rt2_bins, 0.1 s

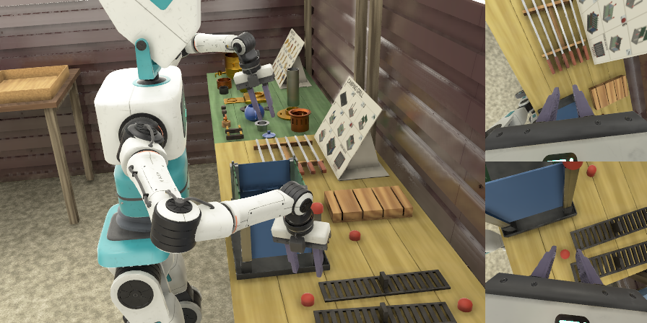R 424 -306 98, 15 28 -95, 90 -44 1, 50. L 406 341 275, 24 0 -97, 95 -20 24, 34. Base. Camera 223 -1393 920, 5 90 -43, 100 -8 -6

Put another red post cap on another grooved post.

0 127 126 120 129 129 126 156 128 128 128 128 128 128 188 128 128 128
